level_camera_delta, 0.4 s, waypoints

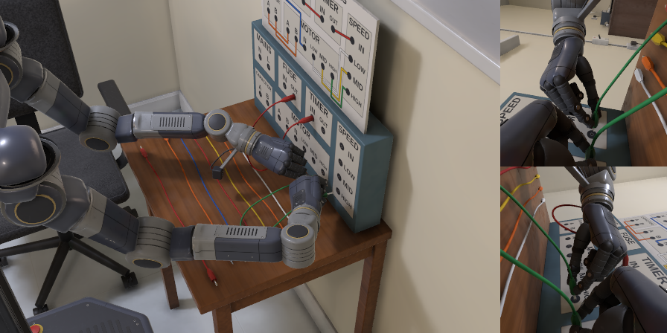R 121 1045 1005, 56 60 58, -37 -44 82, 1, tips 16 36 124, 16 58 126, 7 45 63, -10 43 56, -22 41 51. L 95 1045 1066, 81 59 3, -35 44 83, 0, tips 14 -36 124, 16 -58 126, 6 -45 63, -10 -43 55, -22 -42 50. Base. Camera 1120, -2 69 73, 100 3 0

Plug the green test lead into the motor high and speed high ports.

R500501501500500500499t501510497i502489497m500500501r500500500l500500500 L499500500500500500499t501489497i502511496m500500501r500500500l500500500 B500500500
